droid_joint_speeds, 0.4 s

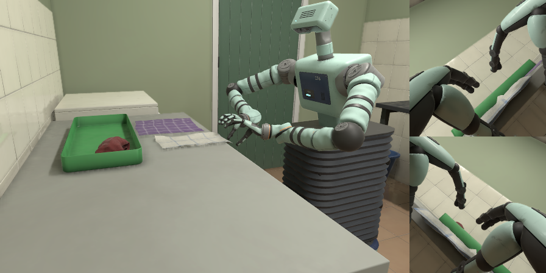R joints 67 54 -86 123 -25 -79 132, 535 -52 18, 76 36 -55, 50 23 84, 75, tips 12 -4 105, 18 83 105, 3 83 106. L joints 60 48 -76 121 -26 -74 122, 536 25 18, 76 -35 -55, -49 23 -84, 76, tips 12 5 105, 18 -83 106, 3 -83 105. Torso joints 136. Base. Camera 1020 1092 346, -31 -91 -28, -95 32 0

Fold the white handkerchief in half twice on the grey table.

[-0.06, -0.12, 0.00, -0.38, -0.37, 0.11, 0.27, 0.07, 0.000, 0.000, 0.000, 0.000, 0.000, 0.000, 0.000, 0.000, 0.000, -0.03, -0.13, -0.02, -0.39, -0.41, 0.13, 0.30, 0.06, 0.000, 0.000, 0.000, 0.000, 0.000, 0.000, 0.000, 0.000, 0.000, -0.001, 0.000, 0.000, 0.000]
